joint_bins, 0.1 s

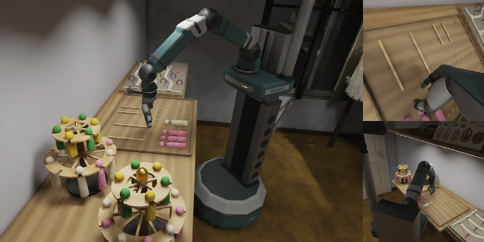R joints -2 55 76 53 107, 662 46 70, 11 58 -81, -25 -77 -59, 20, tips 15 23 124, 15 72 125, 6 44 74. Torso joints 708. Base. Camera 1049 901 658, -47 -72 -51, -85 52 6

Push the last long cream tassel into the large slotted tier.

131 127 131 143 135 53 128 128 128 128 128 128 128 128 128 128 128 128 128
